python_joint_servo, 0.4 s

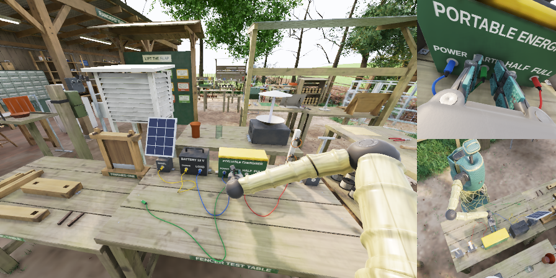R joints 107 48 48 122 15 82 120, 794 -300 74, 86 -36 -37, -39 -92 0, 28. Torso joints 596. Head -10 26. Camera 141 -16 655, 89 -15 -44, -17 -99 0
arm.servo_j([1.869, 0.845, 0.835, 2.126, 0.258, 1.432, 2.093])
arm.gripper.move(0.028)
torso.move(0.596)
head.move(-0.166, 0.456)

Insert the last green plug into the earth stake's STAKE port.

arm.servo_j([1.935, 0.847, 0.879, 2.216, 0.424, 1.415, 2.018])
head.move(-0.163, 0.456)
